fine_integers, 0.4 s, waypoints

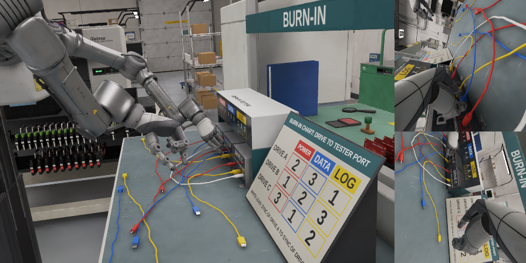R 510 -375 208, 35 -45 -82, 80 60 1, 15, tips 15 29 134, 17 72 136, 7 47 80, -11 43 71. L 720 108 48, 58 -8 -81, 6 100 -5, 1, tips 17 -40 133, 17 -65 136, 7 -49 67, -11 -47 60. Base. Camera 458 -1195 523, 12 95 -28, 99 -15 -7
50952,-37470,20788,11470,23014,-3508,1450,1503,2899,13395,1673,7203,13561,700,4736,8042,-1070,4307,7078,72041,10763,4788,527,25156,-931,91,1688,-3985,13312,1674,-6488,13568,698,-4904,6717,-1137,-4692,6027,0,0,0

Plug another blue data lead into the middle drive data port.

51051,-37465,20733,11470,23025,-3514,1437,1540,2913,13477,1665,7189,13557,696,4744,8060,-1071,4306,7086,73350,10937,4720,525,25123,-932,0,2475,-7416,11633,2480,-2787,11570,692,-4911,6719,-1161,-4611,6015,9,-2,-3
